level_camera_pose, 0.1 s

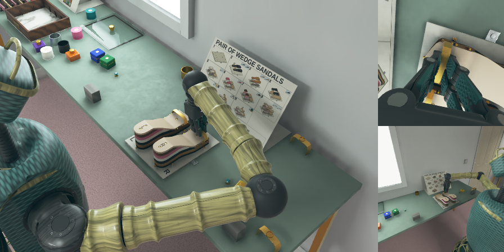R 40 1067 1074, 7 100 6, -76 9 -64, 13. Base. Camera 1138, 0 70 71, 100 0 0
R510767518507600506424509436013 B500500500

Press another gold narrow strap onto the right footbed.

R510767519507600505424509436000
